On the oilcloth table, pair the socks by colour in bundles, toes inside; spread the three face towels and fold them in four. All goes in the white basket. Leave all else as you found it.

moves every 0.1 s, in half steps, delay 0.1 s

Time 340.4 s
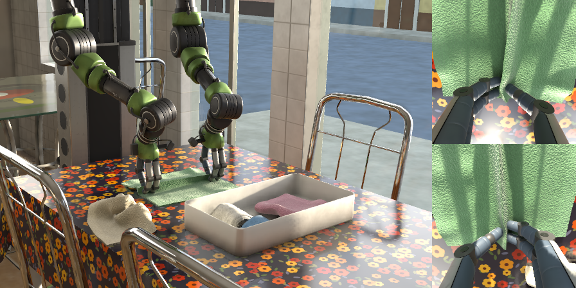C515 R455643676500600500558499419002t500492645i512513647m488510646e400549704 L501643707500600499442501582007t500511646i512487647m488486648e480550765

Lt500478488i500518492m500517492
L499504504t500473484i500523489m500522490
Lm500519491
hold
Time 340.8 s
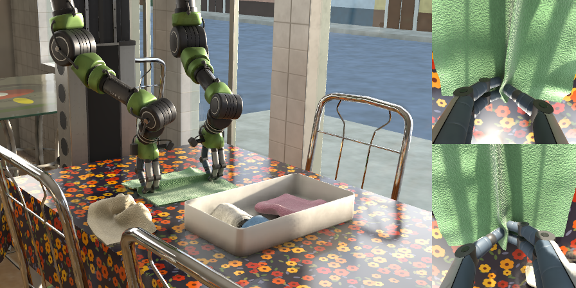C515 R455643676501600500558499419001t500493645i512512646m488510646e400549704 L501644707500600499442501582001t500507644i512488647m488490645e480550765

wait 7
L499504504
hold
hold
hold
hold
hold
R498492502496500499500 L499492504498500498500
R496480501491500496500 L499478504493500494500
R496462501486500491500 L499460504488498489500
R496446501482500488500 L500444502482498486500
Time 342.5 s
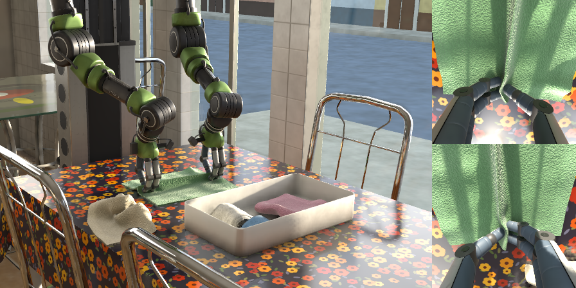C515 R455642676501600498558497419001t500493645i512512646m488510646e398549706 L501642707501600498442502582001t500507644i512488647m488490645e479550766

R498436502481500486500 L500436500481500486500
R498434498479500485500 L500432498481500486500
R503434495479500485500 L503434495481500486500
R506436491480500488500 L506436491481500486500
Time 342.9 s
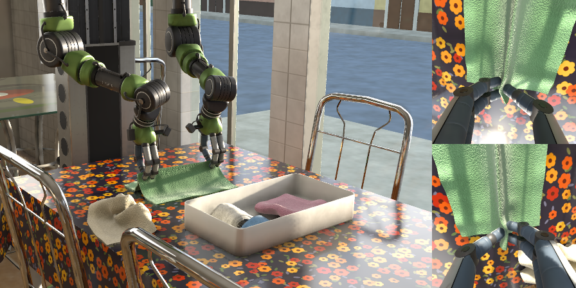C515 R455631676511598485557481420001t500493645i512512646m488510646e386551713 L501630707510598486443518580001t500507644i512487647m488490645e474551779

R509436488480500488500 L509438488480500488500
R510438484482500488500 L512438484482500488500
R513440478482500488500 L514440481482500488500
R516446473484500488500 L518444475484500488500
